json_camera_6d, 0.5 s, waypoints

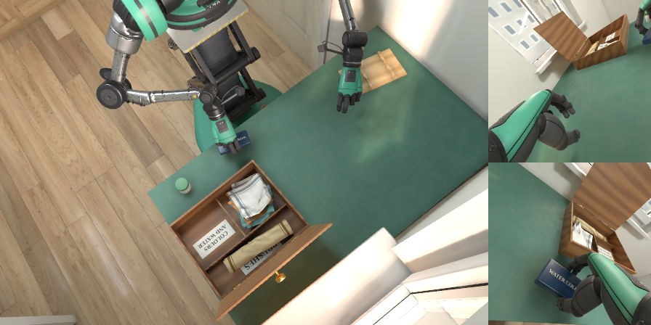R -42 -74 1473, 13 34 93, 34 87 -36, 49, tips 16 14 124, 24 79 125, 6 78 125, -10 42 56, -22 42 51. L 342 -205 1418, 9 56 82, 17 -82 54, 30, tips 15 -24 125, 24 -69 125, 6 -69 125, -10 -40 66, -21 -39 60. Base. Camera 2203, -12 -33 -93
{"right": {"position": [-0.042, -0.074, 1.473], "rotation": [0.932, -0.364, 0.005, 0.340, 0.867, -0.364], "gripper": 0.049, "thumb": [0.016, 0.014, 0.124], "index": [0.024, 0.079, 0.125], "middle": [0.006, 0.078, 0.125], "ring": [-0.010, 0.042, 0.056], "little": [-0.022, 0.042, 0.051]}, "left": {"position": [0.342, -0.205, 1.418], "rotation": [-0.981, -0.094, 0.170, 0.173, -0.821, 0.544], "gripper": 0.030, "thumb": [0.015, -0.024, 0.125], "index": [0.024, -0.069, 0.125], "middle": [0.006, -0.069, 0.125], "ring": [-0.010, -0.040, 0.066], "little": [-0.021, -0.039, 0.060]}, "base": [0.000, 0.000, 0.000]}

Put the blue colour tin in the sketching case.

{"right": {"position": [-0.062, -0.039, 1.395], "rotation": [0.910, -0.413, 0.033, 0.395, 0.842, -0.366], "gripper": 0.035, "thumb": [0.017, 0.038, 0.120], "index": [0.023, 0.069, 0.124], "middle": [0.005, 0.064, 0.122], "ring": [-0.011, 0.042, 0.056], "little": [-0.021, 0.041, 0.052]}, "left": {"position": [0.342, -0.205, 1.418], "rotation": [-0.981, -0.094, 0.170, 0.173, -0.821, 0.544], "gripper": 0.030, "thumb": [0.015, -0.024, 0.125], "index": [0.024, -0.069, 0.125], "middle": [0.006, -0.069, 0.125], "ring": [-0.010, -0.040, 0.066], "little": [-0.021, -0.039, 0.059]}, "base": [0.000, 0.000, 0.000]}
